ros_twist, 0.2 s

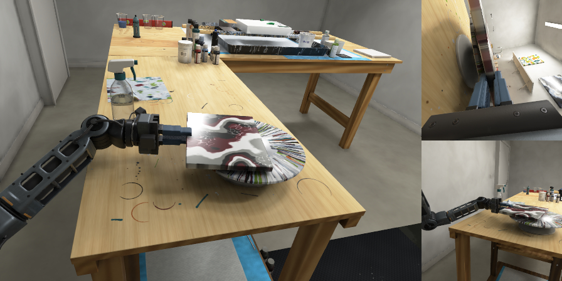R 683 -385 945, -19 -98 1, 0 1 100, 14. Camera 96 -259 1315, 80 -26 -53, -25 -96 9

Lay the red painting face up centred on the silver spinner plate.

twist: {linear: {x: 0.004, y: 0.001, z: -0.018}, angular: {x: 0.00, y: 0.00, z: 0.00}}
gripper: {position: 0.000}
